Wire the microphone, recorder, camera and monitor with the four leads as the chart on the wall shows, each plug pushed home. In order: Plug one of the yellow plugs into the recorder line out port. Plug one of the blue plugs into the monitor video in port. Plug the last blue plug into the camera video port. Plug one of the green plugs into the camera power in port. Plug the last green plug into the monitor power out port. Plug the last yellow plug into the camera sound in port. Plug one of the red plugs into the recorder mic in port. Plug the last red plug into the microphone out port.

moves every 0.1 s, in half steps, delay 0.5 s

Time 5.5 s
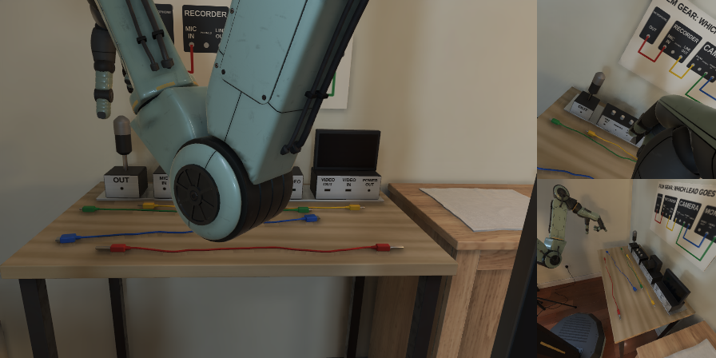C517 R440516408491599510507491599081t519487647i521621650m507554599r486550599e492529340

R565510540507488487500t500509501i500490501
R586514549509486482500t500511500i500490500
R596516556509484480500t500511500i500490500
R598516558510482477500t500511500i500490500
R599516556510482477500t500510499i500490494
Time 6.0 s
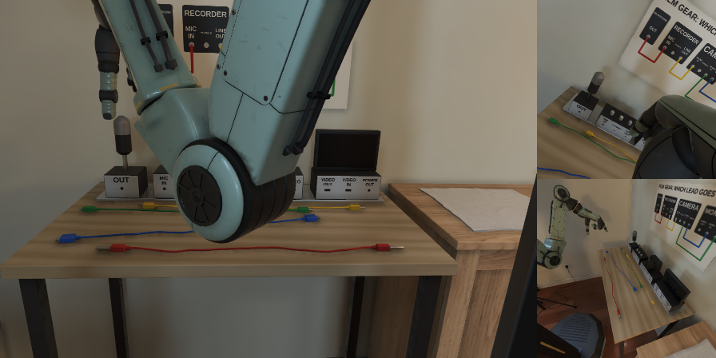C517 R443517410493599511505490599078t520489648i520620649m508553590r487548580e492529340

R599516556511484478500t500510495i500489489
R598516558511484478500t500511487i501490484
R598516558511482478500t501511482i502491486
R599516559512482477500t502508485i503491492
R600516558512484477500t502507492i501496497
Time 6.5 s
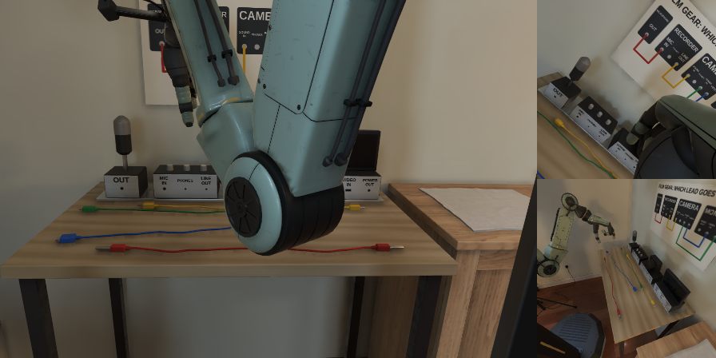C517 R468521425509598518487483598054t520506649i520604650m508553590r487548579e505532339

R599518556511484478500t501505497i500497499
R598516558511482478500t500503499i500496499
R599516559512482477500
R599516559512482477500t500501500
R599518559510482477500t500504500i500499500
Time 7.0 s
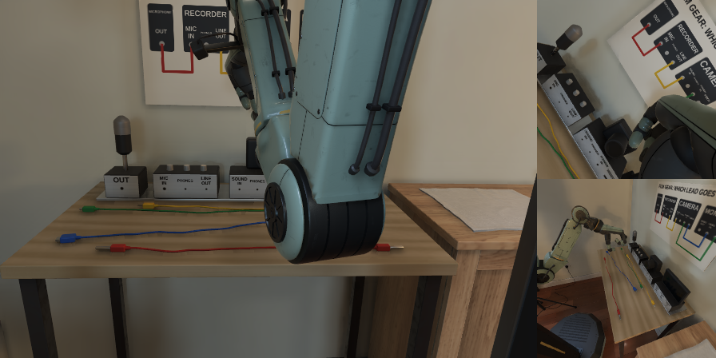C517 R496525441525592529467480592028t522522630i522587631m508553590r487548579e514533336

R600518558510484477500t500502500i500498500m500500499
R600516558511484478500t500499500i500500501m500499500
R599516559512482477500t500499500m500500501
R592522557511482478500t500502500i500501500m500500501
R585530555509484480500
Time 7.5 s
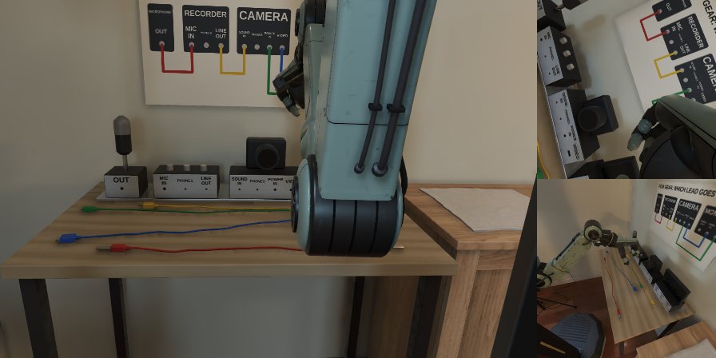C517 R524529457537583543447480583022t522527629i523583630m508553590r487548579e520533338

R569536547507488484500t500502500
R548542538506492488500
R527542527505494493500
R511536517
R502522509
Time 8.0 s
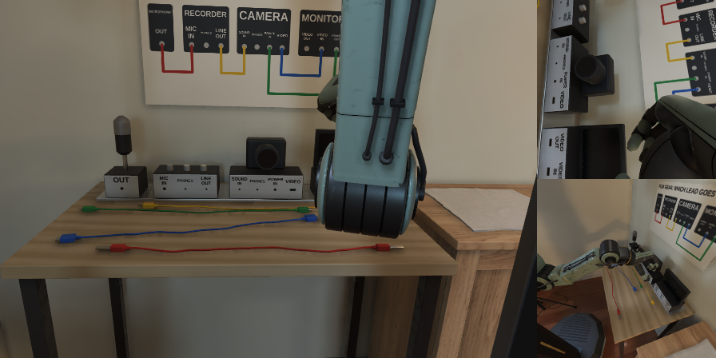C517 R551534474544570556431486571020t522529629i523582631m508552590r487548579e527531346

hold
hold
hold
hold
R500504500
